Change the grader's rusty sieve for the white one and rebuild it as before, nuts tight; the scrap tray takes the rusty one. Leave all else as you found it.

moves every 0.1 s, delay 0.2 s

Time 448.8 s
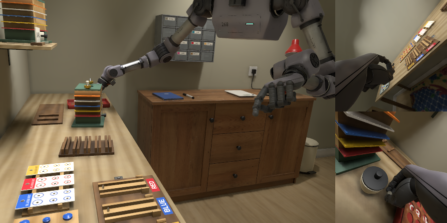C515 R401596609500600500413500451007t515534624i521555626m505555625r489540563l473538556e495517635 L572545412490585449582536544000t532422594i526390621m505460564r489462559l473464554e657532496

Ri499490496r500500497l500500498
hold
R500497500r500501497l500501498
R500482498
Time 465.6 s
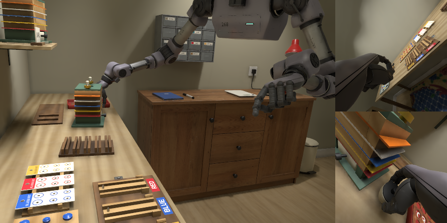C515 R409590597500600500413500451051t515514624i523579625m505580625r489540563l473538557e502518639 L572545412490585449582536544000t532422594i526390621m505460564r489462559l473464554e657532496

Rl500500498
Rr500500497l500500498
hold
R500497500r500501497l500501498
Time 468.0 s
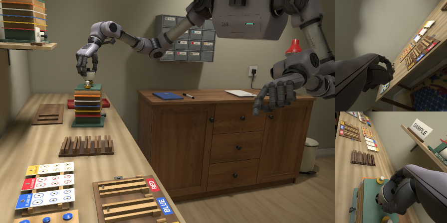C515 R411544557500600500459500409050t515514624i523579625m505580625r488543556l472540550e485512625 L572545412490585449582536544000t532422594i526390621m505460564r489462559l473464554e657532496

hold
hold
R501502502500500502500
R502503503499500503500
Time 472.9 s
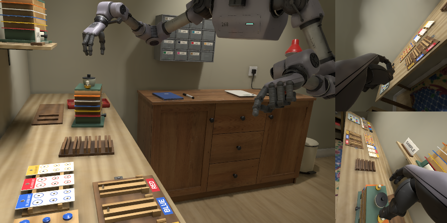C515 R419517560500600500459500409080t514500624i525594625m505594625r489540566l473537559e479494640 L572545412490585449582536544000t532422594i526390621m505460564r489462559l473464554e657532496

done
